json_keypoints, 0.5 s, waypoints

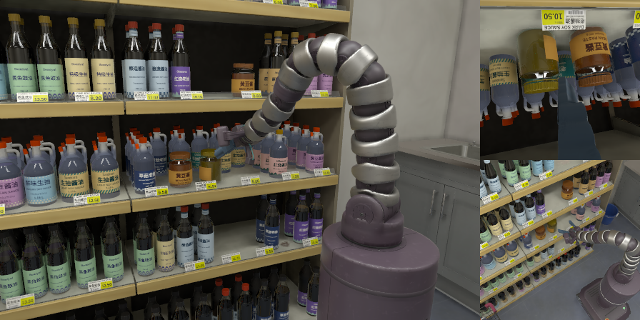R 601 243 999, 82 26 -50, -30 95 -1, 114. Camera -676 675 1303, 90 -36 -24, -37 -93 1
{"arm": {"points": [502.6, 212.0, 1059.6, 621.8, 179.0, 999.6, 581.2, 307.0, 998.7]}}

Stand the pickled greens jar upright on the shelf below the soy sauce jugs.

{"arm": {"points": [534.8, 227.1, 995.1, 655.5, 198.9, 935.5, 609.8, 325.2, 934.5]}}
